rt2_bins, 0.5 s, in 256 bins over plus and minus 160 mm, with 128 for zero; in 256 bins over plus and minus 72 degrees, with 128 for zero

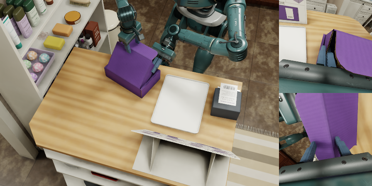R 511 -12 1000, -12 0 -99, 99 2 -12, 57. L 522 112 925, 88 3 -47, 5 -100 3, 2. Base. Camera 1245 690 2051, -42 -39 -82, -63 77 -4

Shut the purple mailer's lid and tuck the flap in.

0 128 128 128 128 128 128 125 128 128 128 128 128 128 255 128 128 128
